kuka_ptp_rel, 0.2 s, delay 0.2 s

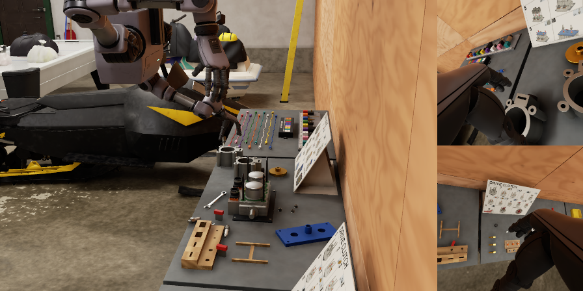R joints 1 118 97 -71 82 -137, 376 -456 1452, -40 23 -89, 71 -54 -46, 96, tips 15 -12 123, 26 105 124, 5 106 125, -16 106 122, -40 102 103. L joints -33 37 102 -7 -54 75, 287 533 972, -4 5 -100, -68 -74 -1, 96, tips 15 12 123, 26 -105 124, 5 -106 126, -11 -40 66, -27 -38 59. Torso joints 698. Base. Camera 635 -1791 1753, -16 93 -33, 99 16 -2

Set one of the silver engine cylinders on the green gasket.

L: PTP_REL {A1 4.71, A2 -1.86, A3 -6.65, A4 -0.18, A5 -3.63, A6 8.87}
L: GRIP(95.6)
